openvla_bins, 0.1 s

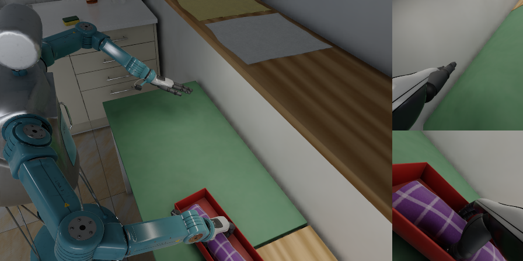R 64 355 965, -1 74 67, 85 -35 40, 67, tips 15 6 124, 21 88 126, 4 87 125. L -123 -149 1393, 18 71 68, -98 20 6, 30, tips 56 -104 74, 27 -144 97, 4 -154 102. Base. Camera 938, 1 -74 -68

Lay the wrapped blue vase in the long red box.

128 122 123 128 128 128 175 128 128 128 128 128 128 128 128 128 128 128 128 128 128 128 80 128 128 128 128 128 128 128 128 128 128 128 128
